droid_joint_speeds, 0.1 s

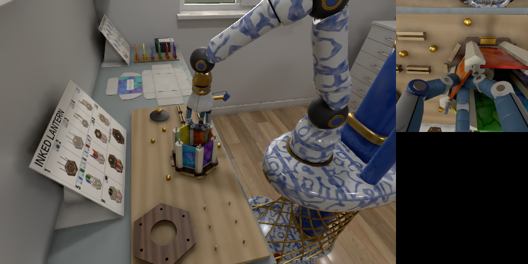R joints 6 16 -13 114 1 50 -82, 438 -138 138, -1 -6 -100, 47 88 -5, 6, tips 0 -13 147, 8 6 146, -8 6 145. Torso joints 494. Base. Camera 584 487 639, -17 -75 -64, -98 19 3

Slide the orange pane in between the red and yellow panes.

[0.00, 0.00, 0.00, 0.00, 0.00, 0.00, 0.00, 0.92, 0.000, 0.000, 0.000, 0.000, 0.000, 0.000, 0.000, 0.000, 0.000, 0.000, 0.000, 0.000, 0.00]
